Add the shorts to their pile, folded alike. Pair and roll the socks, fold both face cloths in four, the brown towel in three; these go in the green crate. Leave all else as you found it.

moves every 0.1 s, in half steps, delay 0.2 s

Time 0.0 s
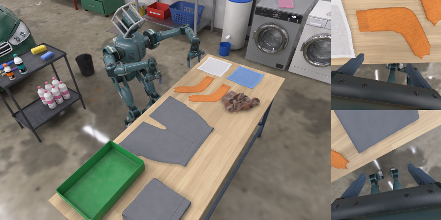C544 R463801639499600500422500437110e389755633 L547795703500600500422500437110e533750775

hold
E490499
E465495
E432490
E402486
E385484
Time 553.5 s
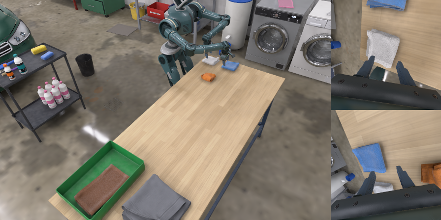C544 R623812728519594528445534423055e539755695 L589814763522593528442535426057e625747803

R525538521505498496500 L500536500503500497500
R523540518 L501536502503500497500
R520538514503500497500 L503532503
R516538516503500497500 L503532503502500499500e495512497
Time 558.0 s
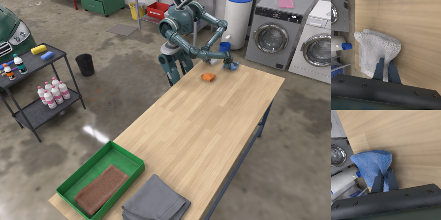C544 R635834740529586542452551429012e546770709 L593833768531586539447550432012e621757799

L500504500500500503494
L500506500498500501500
hold
hold
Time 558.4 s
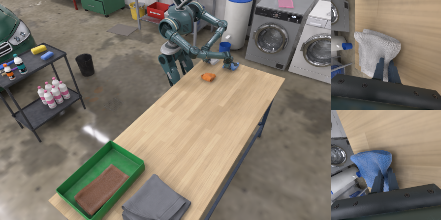C544 R635834740529586542452551429012e547770709 L593833768531586540446550432012e620757799

L501504502
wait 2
R500500500 L500498500
R500494500 L501492502
R500488500 L501486502
R500480500 L500480503
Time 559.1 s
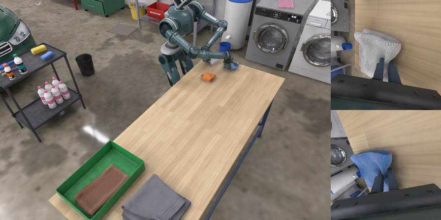C544 R635834740529586542451551429012e546770709 L593833768531586539446550432011e621757799

R501474502 L500476503
R501472502 L503472503
R501468502 L503468503
R503466503498500501500 L503466503
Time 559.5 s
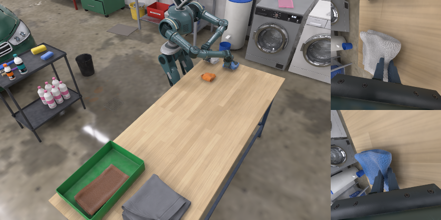C544 R635830741528587541451550428012e546768708 L593829769531587539446550432011e622755800

R503464503 L504462505e508460501
R503462503 L505460506e508450501
R503458503 L504460507e508456504
R501458504 L505460509e508464506
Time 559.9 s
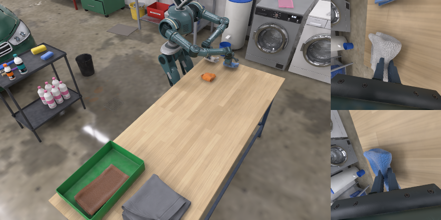C544 R636823741528587541451549428012e547764706 L594822769531587539446550432011e624749801

R502460506 L506460508e507460505
R504460505e502490499 L505460506e504452505
R502462506e504482499 L505462506e502460509
R502466506e505476496 L505466506e508472509
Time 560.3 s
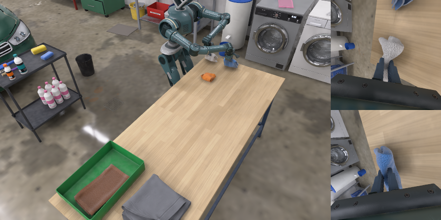C544 R636814742528587541451549428012e547760704 L595813771531587539446550432011e625740802

R503470503 L505470506e506482510
R503474503 L505476506e506486510
R501484502 L503486503e502486506
Le500498500
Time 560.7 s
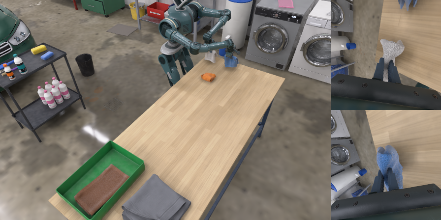C544 R637807743528587541451549428012e548756704 L596805772531587539446550432011e626733804

hold
hold
hold
hold
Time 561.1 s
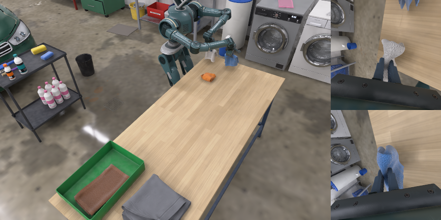C544 R637804743528587541451549428012e548755704 L596803773531587539446550432011e627732804

L500498500
hold
hold
hold
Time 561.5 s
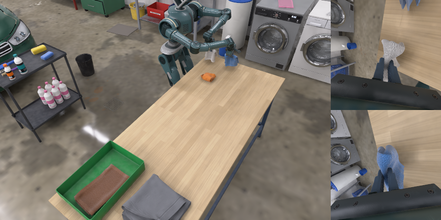C544 R637805743528587541451549428012e548755704 L596804773531587539446550432011e627732804

hold
hold
hold
hold
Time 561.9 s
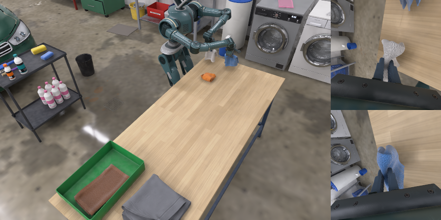C544 R637805743528587541451549428012e548755704 L596803773531587539446550432011e627732804

hold
hold
hold
hold
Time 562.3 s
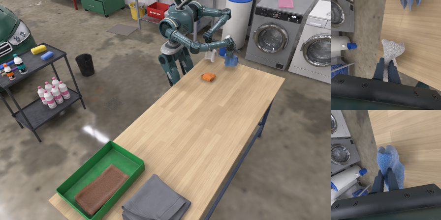C544 R637805743528587541451549428012e548755704 L596803773531587539446550432011e627732804

hold
hold
hold
hold
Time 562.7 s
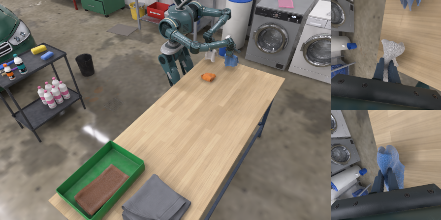C544 R637805743528587541451549428012e548755704 L596803773531587539446550432011e627732804

hold
hold
hold
R495494494500504500500 L504496499500504500500e498486501
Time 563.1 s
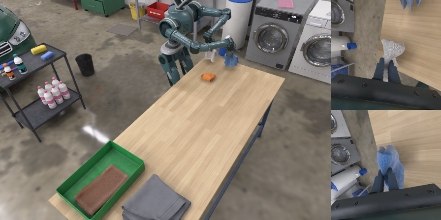C544 R637805743528587541451549428012e548755704 L596803773531587539446550432011e627732804

R488490486500510500500 L510490499500510500500e497474503
R486486480502514499500 L511486501500512500500e498472504
R485486479502514499500 L511486501500512500500e498472504
R483486477501514502500 L516486500502514499500
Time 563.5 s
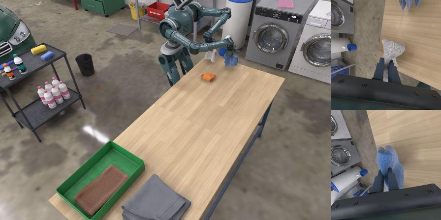C544 R636804742529587540449549430012e546756702 L598803773532587538444550434011e626729805

R482486476501516502500 L517484499502514499500
R484484475500518500500 L517484499500516500500
R481484474500518500500 L517484499499518498500
R480482473500520500500 L519482497500518497500
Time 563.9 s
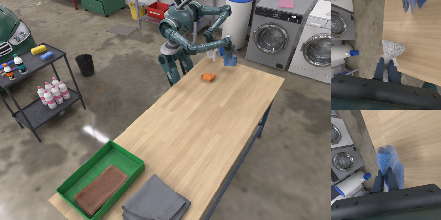C544 R632800737534587537442550436011e541754697 L601799773536586535438550440011e627725806

R478482471502522499500 L521482498502518499500
R478482471502522499500 L521482498502520499500
R478482471500522500500 L520480496500522500500
R477480470500522500500 L522480495500522500500
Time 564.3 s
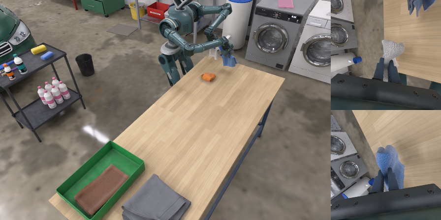C544 R628797731539586532433551446011e534752691 L605796772541586530431551448011e628722809

R477482470502524499500 L522482495502522499500
R477482470502524499500 L520482493500522497500
R474482469502526499500 L521482490500522497500
R474482469502526499500 L521482490502524499500
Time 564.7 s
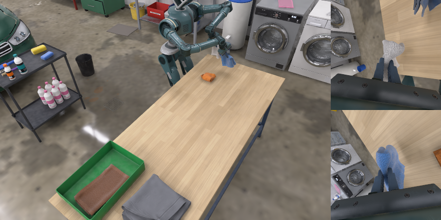C544 R623793724545586525425551458011e527750687 L609792771546586524424551460011e629719813

R474484469501526502500 L522484489500524500500
R475486471501526502500 L521486488500524500500
R475486471502526499500 L520486486500524497500e502484514
R474486472502526499500 L516486484500524497500e500484513
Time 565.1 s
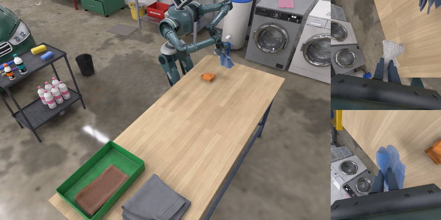C544 R618789718549585517419552473011e520748683 L614788769550585516419552474011e630716817

R474488472500526500500 L514486483500526500500e502490514
R477488473499526498500 L517488483500526500500e503492516
R478488474500526497500 L517488483499526498500
R477490475502526499500 L516488481500526497500
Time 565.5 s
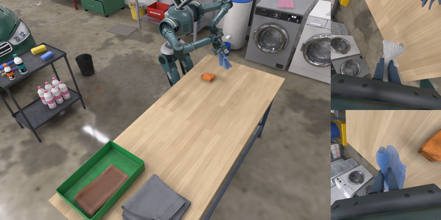C544 R612786711552585507416553490011e513746681 L618785766553585506416553490011e630713820

R477490475500526500500 L516490481500524497500e509508516
R478490477499524498500 L517490480499524498500
R478492477499524498500 L519492482499524498500
R479490478500524497500 L517490480499524498500
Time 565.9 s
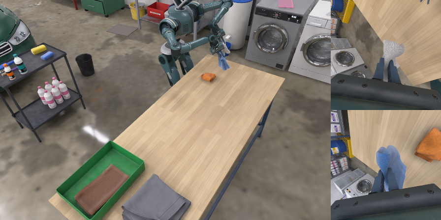C544 R607783706554584496416554506011e508745679 L621782762554584496416554505011e631713823

R479490478502524499500 L517490480499524498500
R480492480500522500500 L514490480499522498500
R482494481499522498500 L516492481500522497500
R483494483500522497500 L516494481500522497500
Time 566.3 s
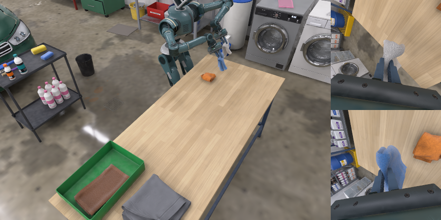C544 R603781701554583487419555520011e504744679 L625780758553584486419555520011e633714828

R483494483502522499500 L514494483499520498500
R484496484500520500500 L513496484499518498500
R486496486499518498500 L514496483499518498500
R486496486499516498500 L513496484500518497500
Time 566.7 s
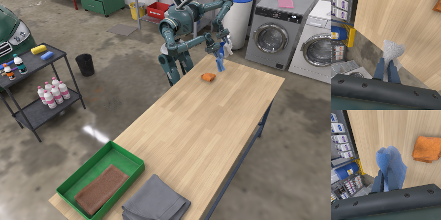C544 R599780697551583478424556533011e502743678 L629779754551583477424556532011e634714831

R487496488502516499500 L512496487502516499500
R488496489502516499500 L512496487500514500500
R489498491500514500500 L511498485499514498500
R491498492499512498500 L508498488499514498500
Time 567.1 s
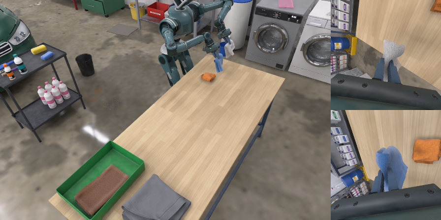C544 R596779694549582472429557541011e501743678 L631778750549582471429557542010e634715833

R491500492499512498500 L508498491500512500500
L505498493
hold
hold
